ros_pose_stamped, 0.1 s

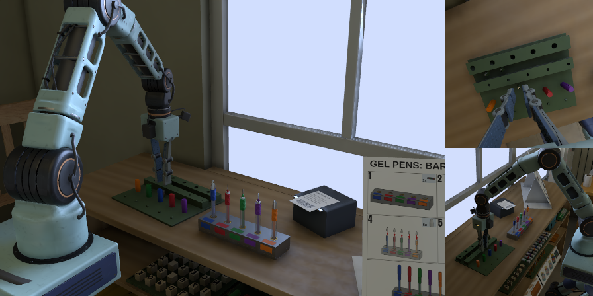R 511 134 70, 0 0 -100, -15 -99 0, 20. Camera -509 -759 644, 78 52 -34, 56 -83 -1
pose: {position: {x: 0.5115, y: 0.1337, z: 0.0697}, orientation: {x: 0.997, y: -0.077, z: 0.002, w: 0.000}}
gripper: {position: 0.0199}

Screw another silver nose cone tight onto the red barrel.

pose: {position: {x: 0.5105, y: 0.1339, z: 0.0448}, orientation: {x: 0.997, y: -0.077, z: 0.002, w: 0.000}}
